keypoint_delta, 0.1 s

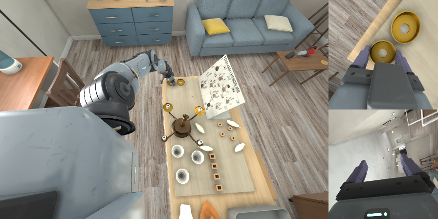R 452 242 -420, 98 -18 3, 16 95 26, 94. L 66 896 730, 28 94 19, 56 0 -83, 74. Base. Head 85 63. Camera 1724, 0 89 45, 100 0 0

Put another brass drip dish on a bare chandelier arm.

R500500500 L500500500494500508506500492 B500500500 E500500
